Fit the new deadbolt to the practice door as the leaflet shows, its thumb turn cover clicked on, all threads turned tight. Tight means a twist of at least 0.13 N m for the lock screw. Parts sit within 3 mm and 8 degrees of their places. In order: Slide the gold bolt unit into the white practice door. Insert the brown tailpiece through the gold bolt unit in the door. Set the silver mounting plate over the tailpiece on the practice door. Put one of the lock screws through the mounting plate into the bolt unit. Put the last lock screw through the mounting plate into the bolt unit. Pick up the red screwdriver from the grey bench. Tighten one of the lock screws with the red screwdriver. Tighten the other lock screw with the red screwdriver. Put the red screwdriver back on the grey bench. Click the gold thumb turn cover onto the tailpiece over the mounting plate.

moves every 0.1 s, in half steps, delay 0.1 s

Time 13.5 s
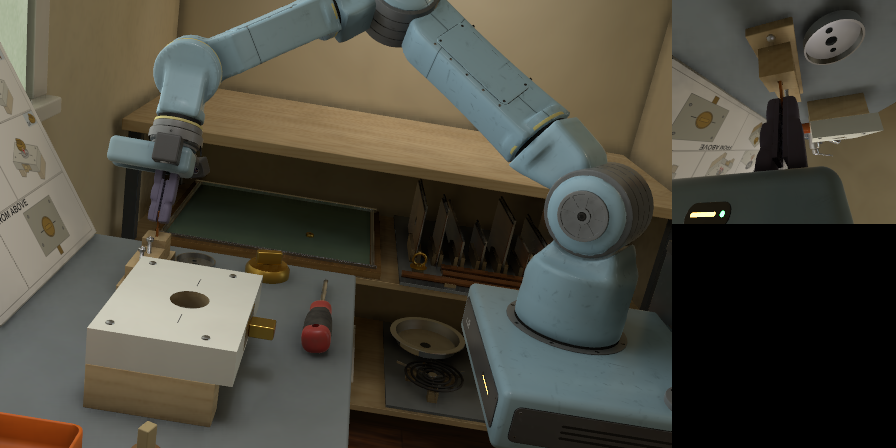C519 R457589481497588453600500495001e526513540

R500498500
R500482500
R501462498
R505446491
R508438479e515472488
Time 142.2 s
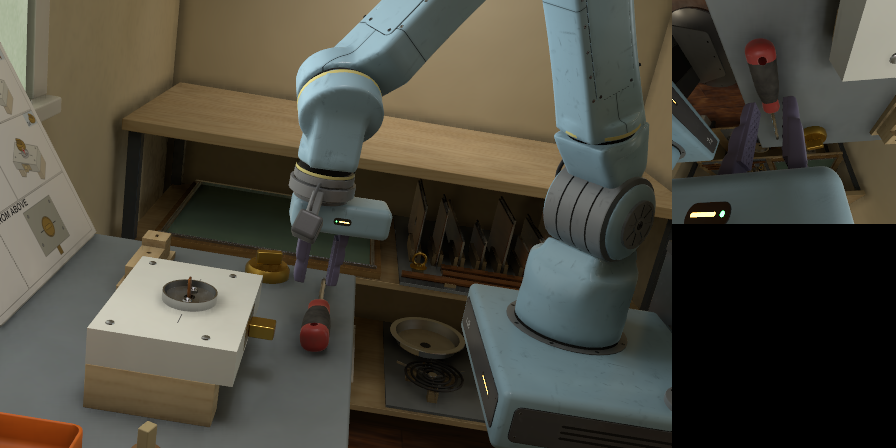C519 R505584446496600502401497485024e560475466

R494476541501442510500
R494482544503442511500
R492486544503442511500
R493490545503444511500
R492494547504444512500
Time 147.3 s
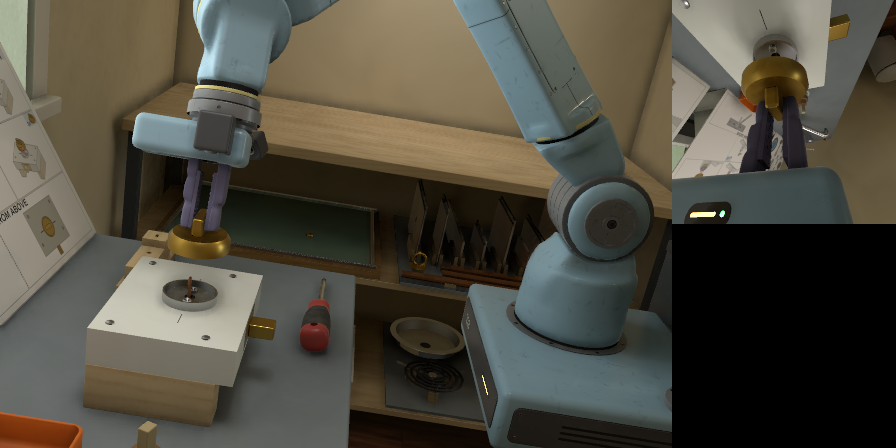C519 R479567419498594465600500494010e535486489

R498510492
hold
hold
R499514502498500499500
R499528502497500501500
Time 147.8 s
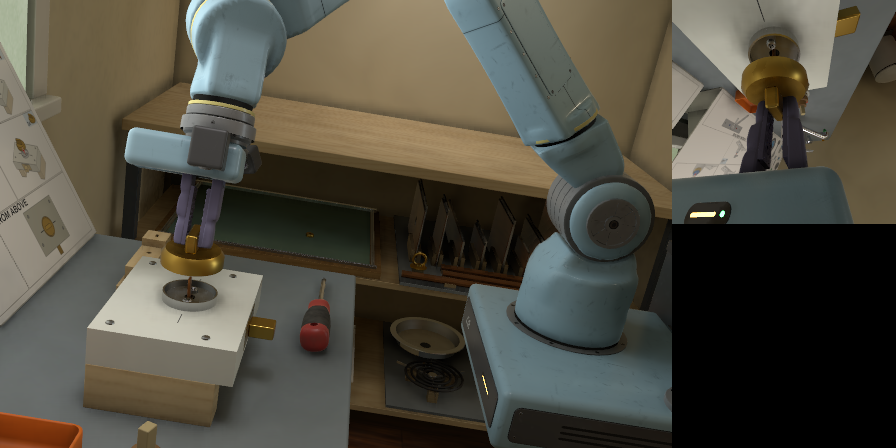C519 R478569416498593464600500495010e533488487

R500532500497500501500
R502528501
R502518501
R500510500
R500510500
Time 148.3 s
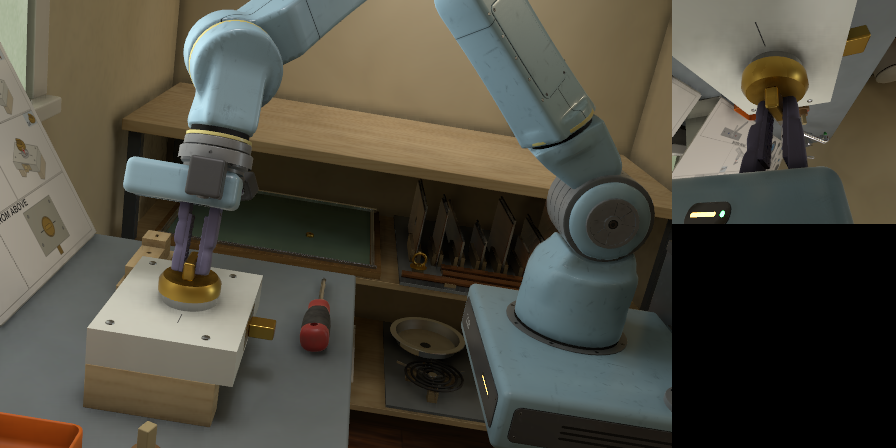C519 R478576417498593463600500495010e530491488

R500514500
R502516501
R499518502
R499526502
R499532502
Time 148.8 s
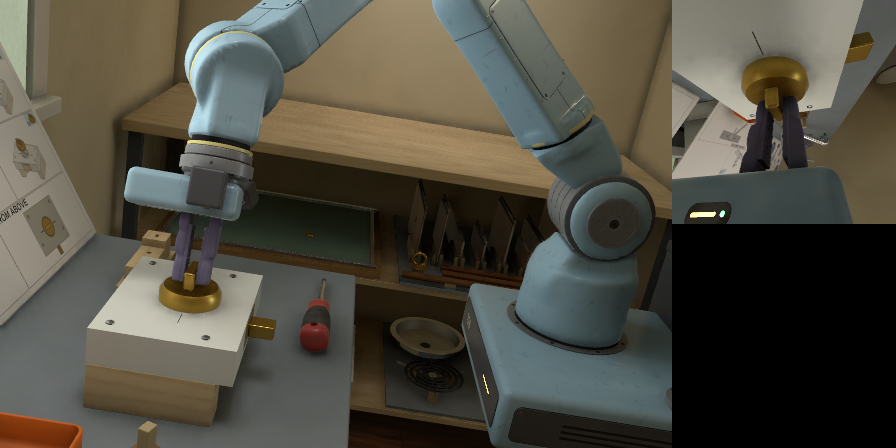C519 R479578416498593463600500495010e529492487

R499540502
R499548502
hold
hold
hold
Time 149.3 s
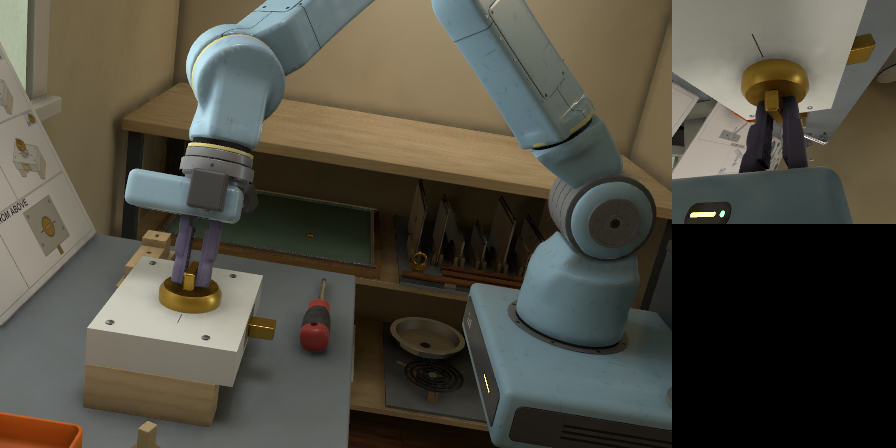C519 R479579416497592462600501495011e529492488

hold
R499532502
R499518502
R499506502
R499496502
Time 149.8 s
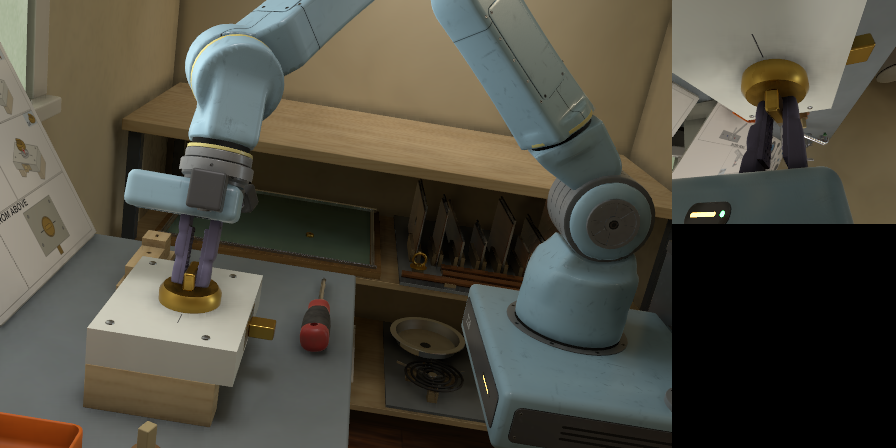C519 R479579416498592462600500495010e529492488

R499494502
hold
hold
R499496502
R499500502502500501513
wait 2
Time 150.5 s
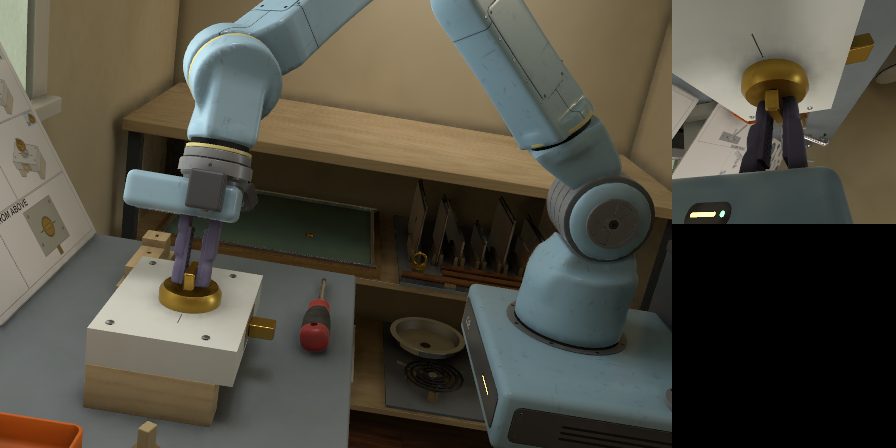C519 R479579416498593463600500495011e529492487

hold
hold
R502502501
R506502501
hold
hold
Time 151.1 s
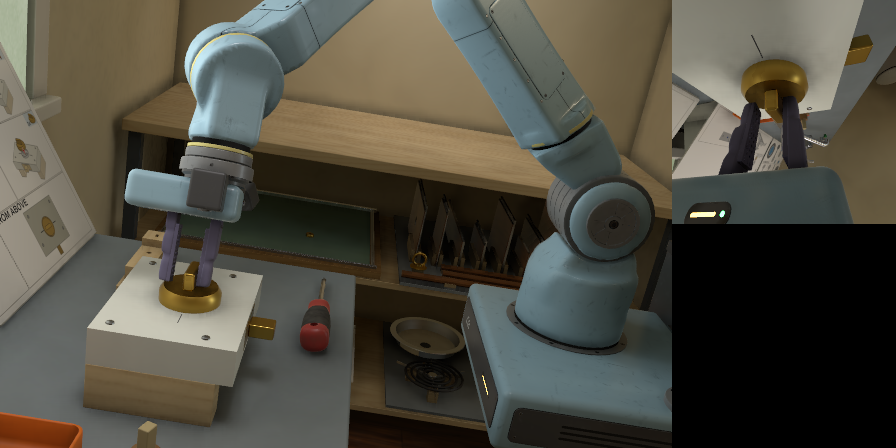C519 R479579417498593463600500495024e529491487

hold
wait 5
R502482504
R502458508500500500516
R502436513
R500424516
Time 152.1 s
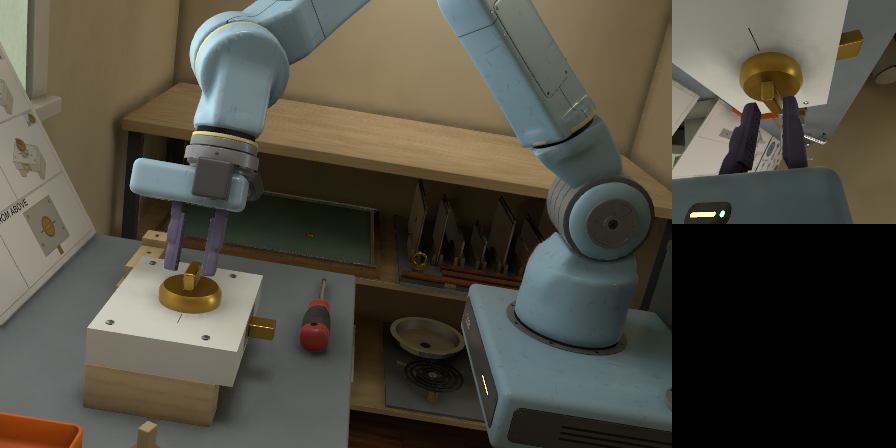C519 R480575417498593463600500495024e532489488

R501416517
R500414519
R501428514
R501448510
R499472506
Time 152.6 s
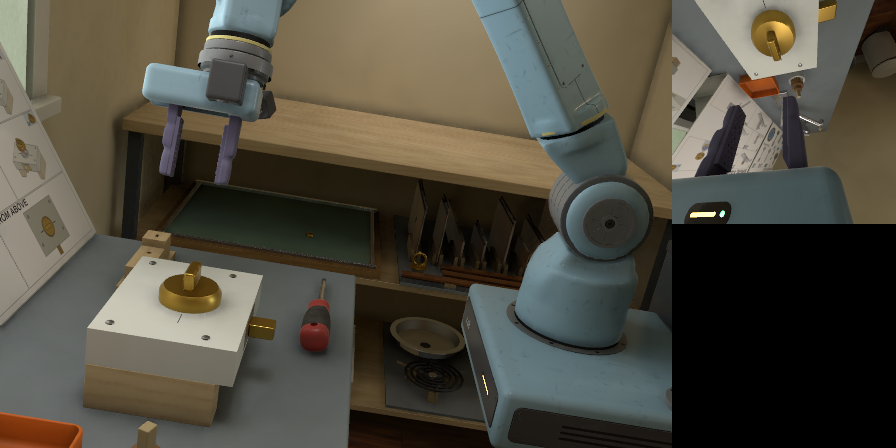C519 R480553422498593463600500495040e541482491

hold
hold
hold
hold
hold
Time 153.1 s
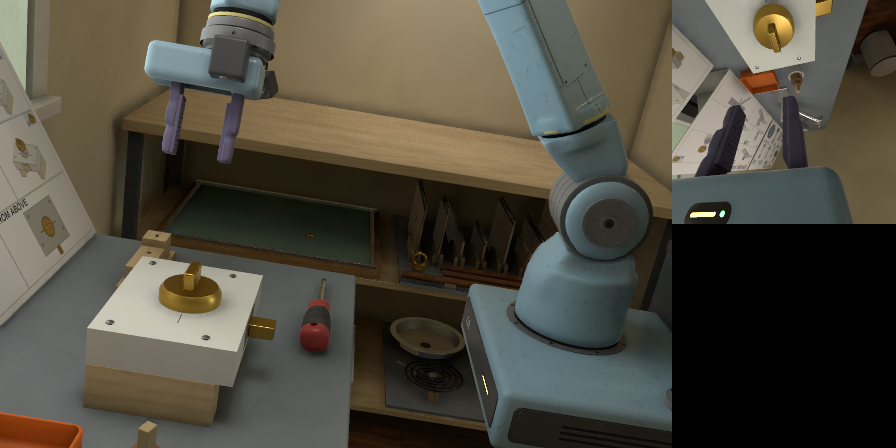C519 R480549423498593463600500495040e542481492

hold
hold
hold
hold
hold
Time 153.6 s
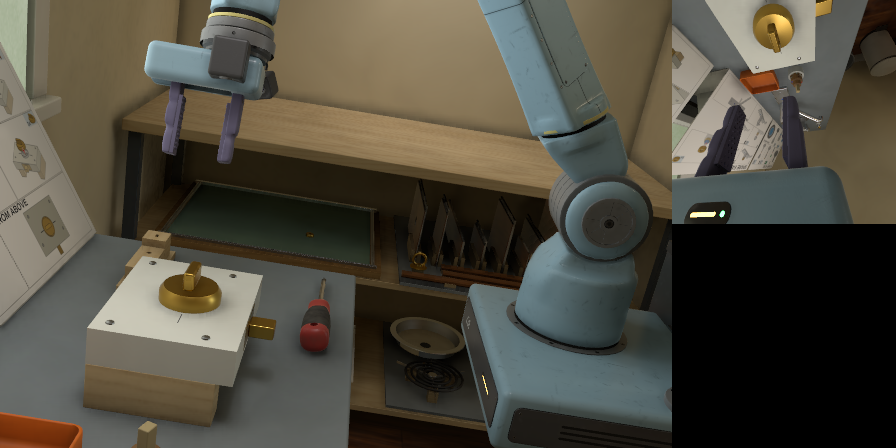C519 R480550423498593463600500495040e542481492

done
